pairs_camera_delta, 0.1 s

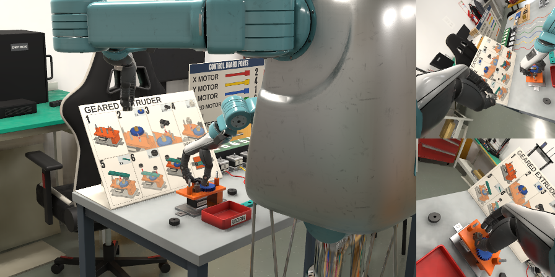R -31 111 1490, -2 97 26, -86 -15 49, 29, tips 15 25 124, 21 69 126, 4 69 125. L -196 -90 1342, -2 96 26, 1 26 -97, 8, tips 15 -31 125, 22 -55 126, 4 -53 125. Base. Camera 581, 2 -97 -26

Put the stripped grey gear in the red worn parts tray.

R: position x=+1 y=+12 z=+3 rotation rx=+0.0 ry=+0.0 rz=+0.3 thumb thumb_x=+0 thumb_y=+0 thumb_z=+0 middle middle_x=+0 middle_y=+0 middle_z=+0 | L: position x=+0 y=+0 z=+0 grip=-8 thumb thumb_x=+1 thumb_y=-9 thumb_z=-2 index index_x=-1 index_y=+8 index_z=-3 middle middle_x=+0 middle_y=+2 middle_z=-1 | base forward=+0 left=+0 turn_left=+0.0
